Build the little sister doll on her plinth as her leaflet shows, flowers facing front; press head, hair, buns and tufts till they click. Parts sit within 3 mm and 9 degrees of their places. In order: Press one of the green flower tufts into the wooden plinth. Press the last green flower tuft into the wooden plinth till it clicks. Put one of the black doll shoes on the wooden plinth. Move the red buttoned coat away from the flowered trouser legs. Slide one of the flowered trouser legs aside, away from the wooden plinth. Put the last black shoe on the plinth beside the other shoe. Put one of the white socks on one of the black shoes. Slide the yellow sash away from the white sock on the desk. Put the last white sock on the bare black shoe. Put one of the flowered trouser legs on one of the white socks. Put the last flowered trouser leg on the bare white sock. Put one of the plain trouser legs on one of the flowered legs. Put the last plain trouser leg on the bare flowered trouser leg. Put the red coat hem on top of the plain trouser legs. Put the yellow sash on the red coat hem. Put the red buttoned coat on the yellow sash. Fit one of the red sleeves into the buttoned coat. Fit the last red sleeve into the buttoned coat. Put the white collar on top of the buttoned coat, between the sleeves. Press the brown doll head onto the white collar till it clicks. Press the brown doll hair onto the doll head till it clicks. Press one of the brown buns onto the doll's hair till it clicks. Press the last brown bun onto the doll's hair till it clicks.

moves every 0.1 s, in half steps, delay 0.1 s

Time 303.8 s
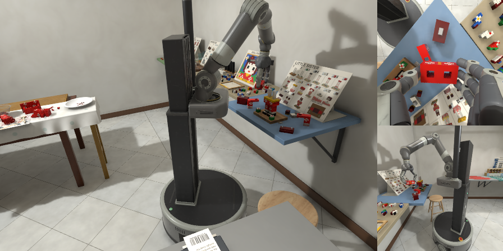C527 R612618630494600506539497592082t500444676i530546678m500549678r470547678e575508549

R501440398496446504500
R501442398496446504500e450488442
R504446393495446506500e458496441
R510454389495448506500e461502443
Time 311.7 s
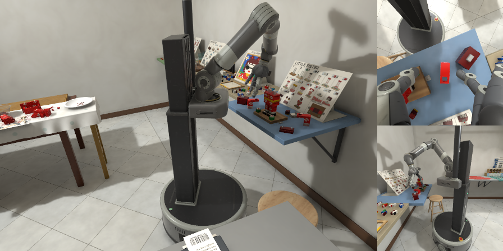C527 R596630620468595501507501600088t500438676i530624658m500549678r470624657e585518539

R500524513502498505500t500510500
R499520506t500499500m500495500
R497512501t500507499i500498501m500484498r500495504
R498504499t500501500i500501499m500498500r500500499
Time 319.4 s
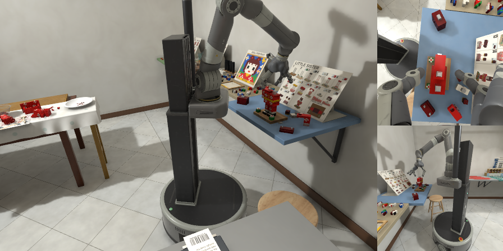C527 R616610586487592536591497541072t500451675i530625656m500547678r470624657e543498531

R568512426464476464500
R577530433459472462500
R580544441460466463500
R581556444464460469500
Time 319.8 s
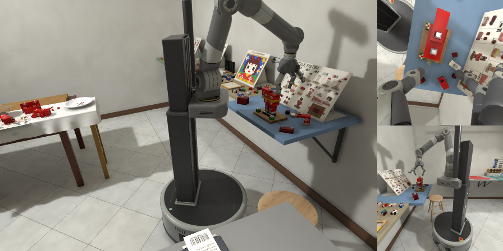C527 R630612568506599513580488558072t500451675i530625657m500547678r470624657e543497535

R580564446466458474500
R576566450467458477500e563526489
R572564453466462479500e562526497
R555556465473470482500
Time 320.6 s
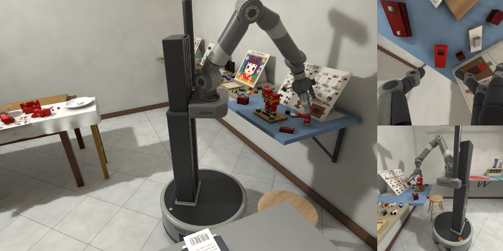C527 R656635550532594485544500590072t500451675i530625657m500547678r470624657e565506532

hold
hold
R498522499t500509500m500492500
R499542502t500512500m500488500
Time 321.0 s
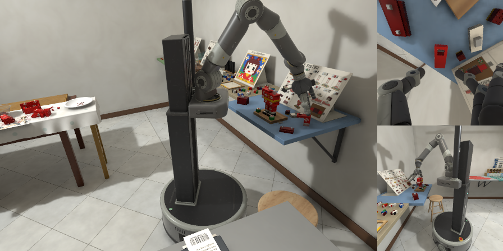C527 R656636551532593484544500590072t500451675i530625657m500547678r470624657e565506533

R499546502t500512500m500488500
R500534500t500512500m500488500
R498520499t500512500m500488500
R500508500t500512500m500488500
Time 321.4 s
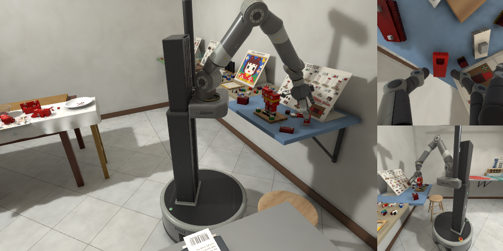C527 R656644551532593484544500590047t500463676i530625657m500534678r470624657e570509533

Rt500511500m500490500
R500500500t500504499i500499501m500494498r500499501
Rt500508497i500496504m500487495r500496503
Rt500513495i500492507m500478491r500494505
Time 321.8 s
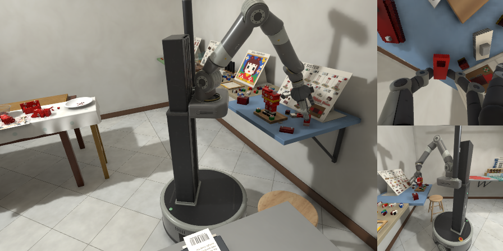C527 R656645551533593484544500590028t500473676i530625657m500525678r470624657e571510533

Rt500514495i500491507m500478492r500492506
Rt500514495i500492507m500477492r500492506
Ri500492506m500478492r500492506
Ri500492505r500492505
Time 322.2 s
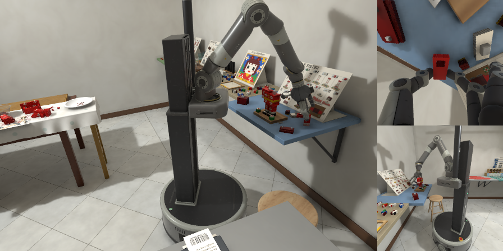C527 R656646551533593484544500590025t500474675i530615665m500523677r470616663e571510533

R500492500i500492505r500492505
R500482500i500494504r500492505
R500462500i500493504r500494504
R494444504500504500500r500494504
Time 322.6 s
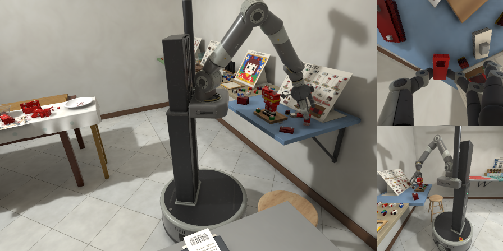C527 R656644551533593484544500590025t500474675i530606671m500523677r470607669e570509533

R470434516499516502500i500497501r500494504
R445430531499530502500i500497501r500493504
R432424538497544501500i500497501r500493503e435458555
R430420537496552503500i500495502r500495502e436464558
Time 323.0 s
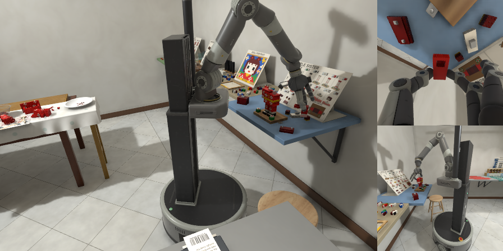C527 R650630554530593480554500584025t500474675i530600674m500523677r470599674e559501539

R433418532495556502500
R434420534496554500500
R430430543495548497500
R428446551496540496500
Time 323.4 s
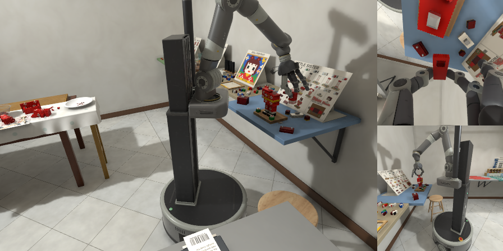C527 R634612561521592468582501557025t500474675i530596676m500523677r470595676e544494553

R442480545497528496500
R462508528498518499500
R484522510
R496522504
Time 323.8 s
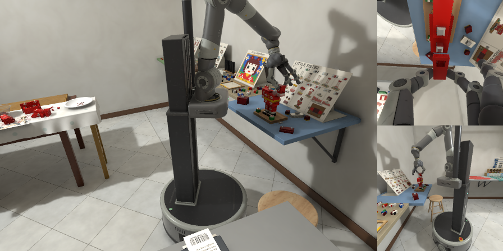C527 R622607570516591461593499537025t500474675i530596676m500523677r470595676e535492560

R499514502
hold
hold
hold
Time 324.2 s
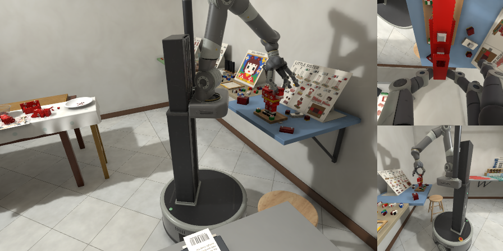C527 R621610571515591461593500536025t500474675i530596676m500523677r470595676e538493559

R497504501501500498500t500520493m500470487
R497510501503500499500t500521492m500468486
R497512501503500499500t500522491m500467485
R500514500i500499501
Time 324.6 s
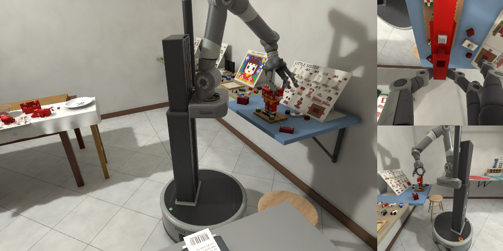C527 R621611571515591462593499536025t500474675i530596676m500523677r470595676e538493559

R499516502
R499516502
R500516500502500501500
R500518500
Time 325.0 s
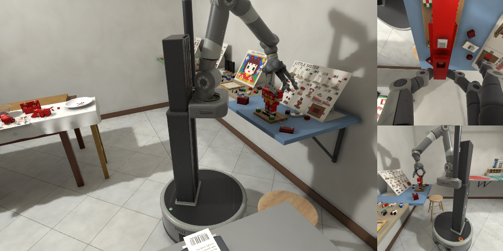C527 R621615571516591462593499536024t500475675i530595677m500523677r470595676e540493558

R500518500504500502500
R500514500505500503500
hold
hold
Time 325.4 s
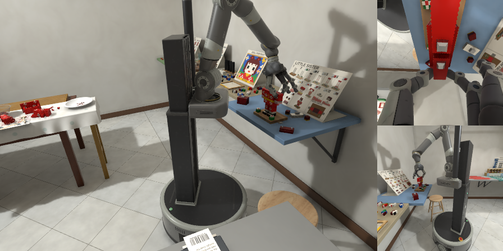C527 R621618571514593465593499536024t500475675i530595677m500523677r470595676e543494556

hold
Rt500511497m500482494
Rt500500499m500499500
Rt500498500m500501500
Rt500498500m500502500
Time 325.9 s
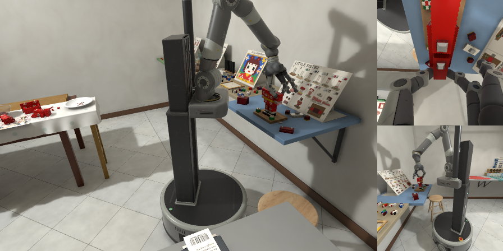C527 R621618571514593465593499536026t500474675i530595677m500524678r470595676e543494556

Rt500497500m500503500
Rt500492500i500509496m500508499r500509496
Rt500483501i500517491m500517500r500519490
Rt500481501i500521487m500519500r500520488
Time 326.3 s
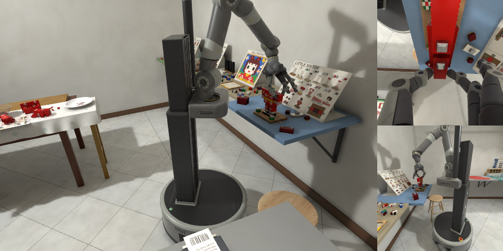C527 R621618571514593465593499536034t500470675i530597676m500528678r470596675e543494556

Ri500517488r500516489
Ri500513490r500512490
Ri500508493m500503500r500509493
Ri500505495
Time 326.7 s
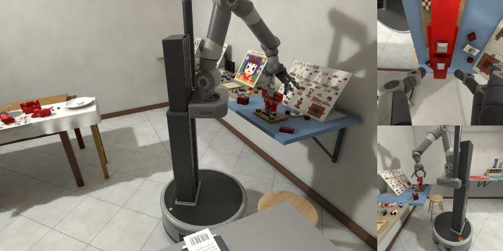C527 R621618571514593465593499536070t500452676i530619662m500546678r470618662e543494556

Rr500503498
Rr500501499
R500492500
R500476500
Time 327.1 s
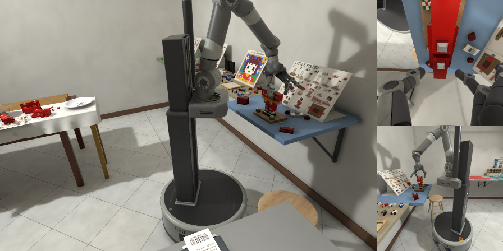C527 R621618571514593465593499536072t500451676i530624657m500547678r470625657e543494556

R507462499502510496500r500503497
R519456498507528490500
R538464501513544487500
R558478504516556486500
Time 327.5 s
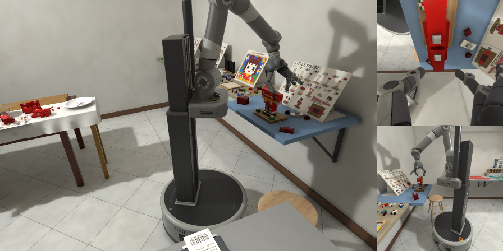C527 R623611571514593466596495527072t500451676i530624657m500547678r470622660e538493558

R570492508519562485500e569520460
R575500510520562486500
R566510510520562486500
R553526510520562487500
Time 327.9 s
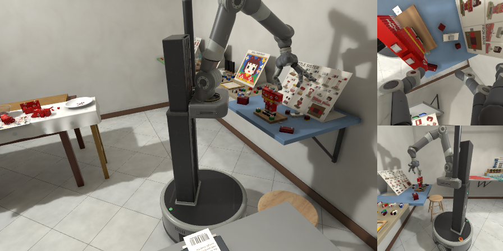C527 R637608573511596473597483480072t500451676i530624657m500547678r470622659e551497551

R540538509519562489500
R534546508518562491500
R530552508517562493500
R523558507518564495500
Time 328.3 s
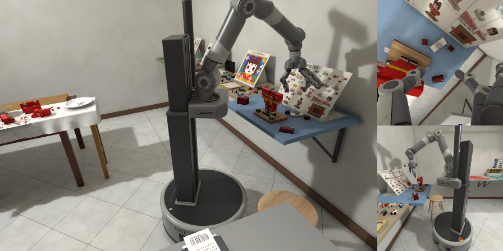C527 R647616575507598482574483435072t500451676i530624657m500547678r470622659e564502547

R522560506518564495500e545528482
R520562505517564497500
R520562505516564499500
R520560505513562500500
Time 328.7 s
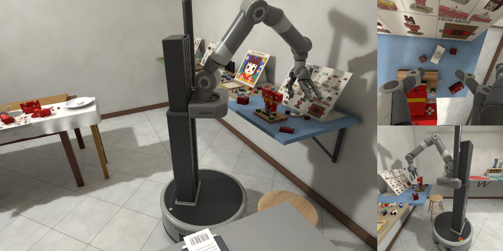C527 R652629576503600492533492406072t500451676i530624657m500547678r470622659e574509544

R515554505511546501500
R508544502506526501500
R502530501
R500514500501502498500
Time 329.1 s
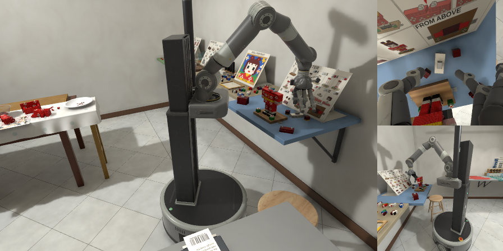C527 R655641578500600500498500400072t500451676i530624657m500547678r470622659e582515544

hold
R501498498500500500500
R500498500
hold
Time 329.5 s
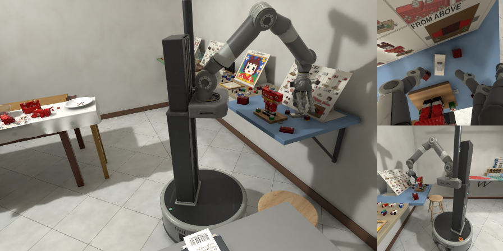C527 R655643578500600500497500400072t500451676i530624657m500547678r470622659e583515543

R500514500t500509500m500492500r500502498
R500538500t500512500m500488500
R500552500t500512500m500488500e526524493
R500550500t500513500m500488500r500503497
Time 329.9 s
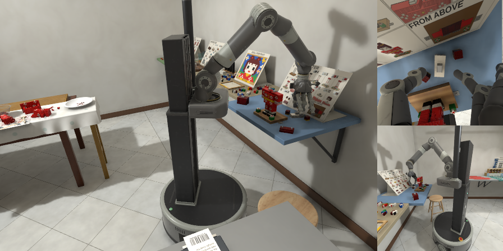C527 R655647578500600500497500400060t500457676i530624657m500541678r470621660e585517544

R498536499t500513500m500488500
R500518500t500513500m500488500
R500506500t500502499m500498499
Rt500507498i500498502m500491498r500502498
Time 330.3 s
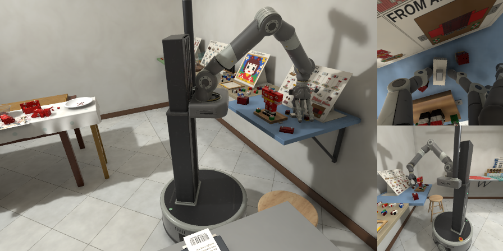C527 R655655578500600500497500400032t500471676i530624657m500526678r470621661e589521543

Rt500511496i500495504m500484494r500499501
Rt500515495i500493506m500479493r500495504
Ri500492506r500493505
Rt500513496i500492506r500492506
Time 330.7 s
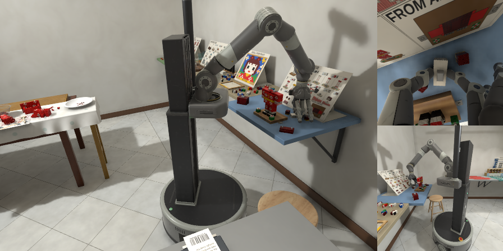C527 R655655578500600500497500400026t500474675i530620660m500524677r470618663e589521543

Ri500492506r500492505
Ri500492505r500492505
R500496500i500492505r500494504
R500490500i500492505r500493504
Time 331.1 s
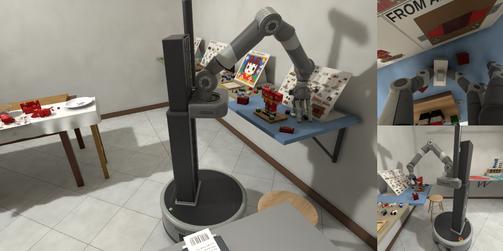C527 R655655578500600500497500400025t500475675i530610668m500524677r470607670e589521543

R499474502i500492505
R499452502i500492504r500497501
R495430497500506500500i500492504r500497501
R486410493500518500500i500494503r500497501
